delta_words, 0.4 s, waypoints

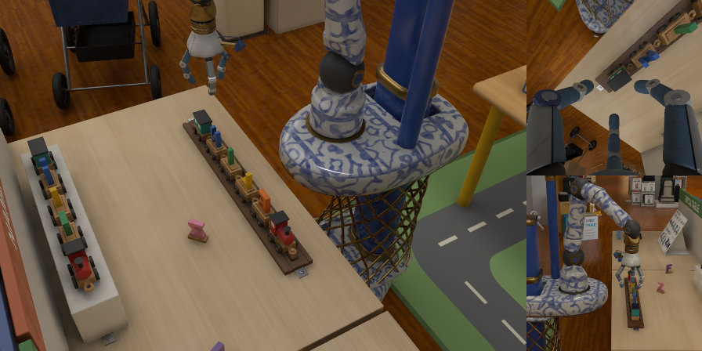R -143 792 1172, 0 100 0, -69 0 -73, 67, tips 0 -42 147, 36 21 146, -36 20 147. Base. Camera 1796, 0 70 72, 100 0 0

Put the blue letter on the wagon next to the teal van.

R left 12 up 14 away 44 cw 6 open 3t500499500i501501500m498501500 B500500500
